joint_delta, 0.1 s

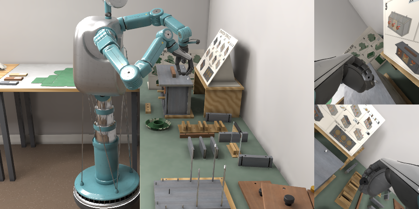R joints 43 51 -15 125 51 -102 37, 460 -311 302, 1 0 -100, 100 -1 1, 19, tips 15 29 124, 23 63 125, 6 63 125. L joints 109 6 -114 73 93 -106 150, 514 124 258, 0 0 -100, -1 -100 0, 19, tips 15 -28 124, 24 -62 125, 6 -62 126. Torso joints 376. Base. Camera 238 -2033 788, 5 93 -36, 100 -4 2

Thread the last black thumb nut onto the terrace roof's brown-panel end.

R500500500500500500500485t501525491i499487496m500488494 L492497495503494506509485t502475491i498513496m500513495 B500500500
